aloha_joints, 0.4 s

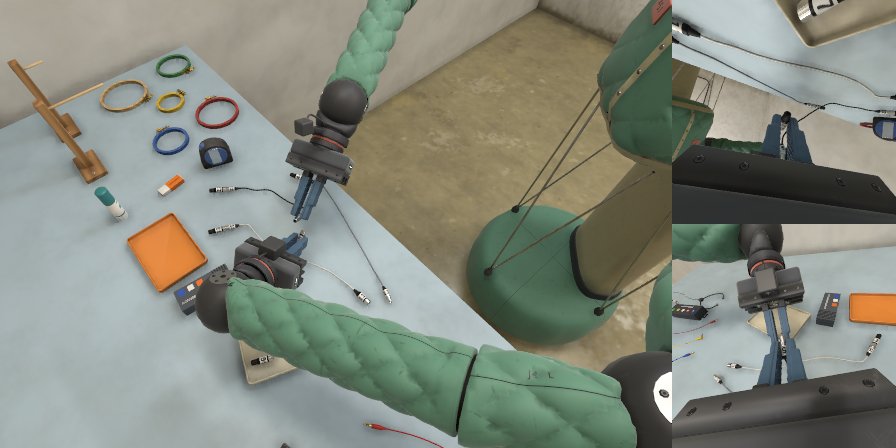R joints 81 3 -91 85 -113 29 16, 766 431 934, 23 83 -51, 96 -26 1, 9. L joints 88 65 -104 79 151 -83 76, 769 471 891, -23 -83 -52, 97 -26 -1, 10. Torso joints 613. Camera 604 818 1527, 13 -53 -84, -98 -20 -3
[1.539, 1.135, -1.821, 1.385, 2.644, -1.442, 1.326, 0.09, 1.418, 0.057, -1.597, 1.488, -1.975, 0.501, 0.279, 0.08, 0.613]

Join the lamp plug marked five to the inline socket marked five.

[1.539, 1.136, -1.821, 1.385, 2.644, -1.442, 1.326, 0.00, 1.421, 0.054, -1.596, 1.486, -1.971, 0.503, 0.280, 0.00, 0.613]
